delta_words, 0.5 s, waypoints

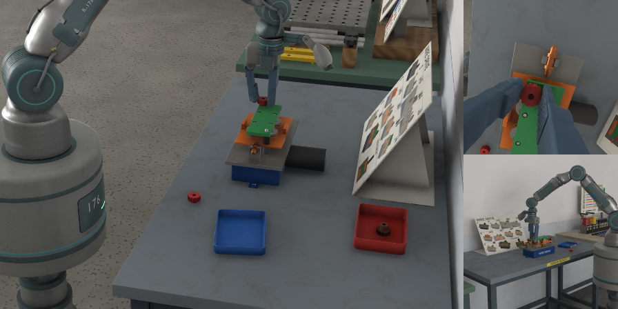R 109 796 1832, 0 100 1, 97 0 -26, 26. Base. Camera 941, 1 46 89, 100 -2 0

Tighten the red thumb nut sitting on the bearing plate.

R left 4 near 8 cw 38 open 11 B500500500
